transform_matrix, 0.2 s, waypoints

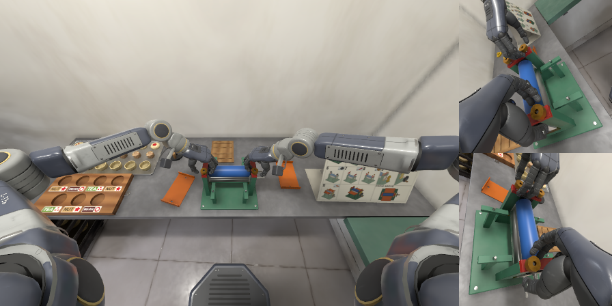R 471 -105 1019, 0 0 -100, 55 84 0, 40, tips 15 19 124, 24 74 125, 6 74 125, -10 40 66, -21 39 60. L 471 105 1019, 0 0 -100, -12 99 0, 40, tips 15 -20 124, 24 -75 125, 7 -75 125, -10 -40 66, -22 -39 60. Base. Head 0 48. Camera 113 0 1528, 67 0 -75, 0 -100 0
right matrix: -0.836 0.549 0.001 0.471 0.549 0.836 -0.003 -0.105 -0.003 -0.002 -1.000 1.019; gripper: 0.040; thumb: 0.015 0.019 0.124; index: 0.024 0.074 0.125; middle: 0.006 0.074 0.125; ring: -0.010 0.040 0.066; little: -0.021 0.039 0.060
left matrix: -0.993 -0.119 -0.004 0.471 -0.119 0.993 0.003 0.105 0.004 0.004 -1.000 1.019; gripper: 0.040; thumb: 0.015 -0.020 0.124; index: 0.024 -0.075 0.125; middle: 0.007 -0.075 0.125; ring: -0.010 -0.040 0.066; little: -0.022 -0.039 0.060
base: 0.000 0.000 0.000
head: 0.002 0.839

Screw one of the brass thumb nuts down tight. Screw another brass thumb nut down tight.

right matrix: -0.941 0.339 0.001 0.471 0.339 0.941 -0.002 -0.105 -0.001 -0.002 -1.000 1.019; middle: 0.006 0.075 0.125; ring: -0.010 0.040 0.065
left matrix: -0.941 -0.340 0.003 0.471 -0.340 0.941 0.003 0.105 -0.004 0.002 -1.000 1.020; gripper: 0.041; middle: 0.007 -0.074 0.125
